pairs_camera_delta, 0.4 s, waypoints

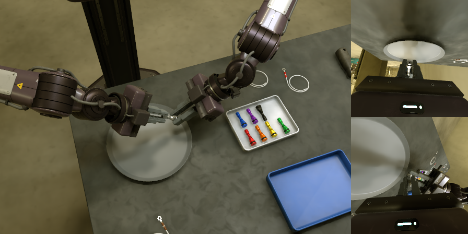R -36 -2 831, 69 12 72, 38 -90 -21, 9. L 3 1 864, -73 52 44, 33 83 -45, 15. Base. Camera 824, 1 -48 -88

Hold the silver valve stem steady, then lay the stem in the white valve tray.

R: position x=+2 y=+0 z=+1 rotation rx=+29.1 ry=+5.1 rz=+29.9 grip=-9 | L: position x=-1 y=+0 z=-1 rotation rx=-0.1 ry=-0.2 rz=+0.1 grip=-15 | base forward=+0 left=+0 turn_left=+0.0
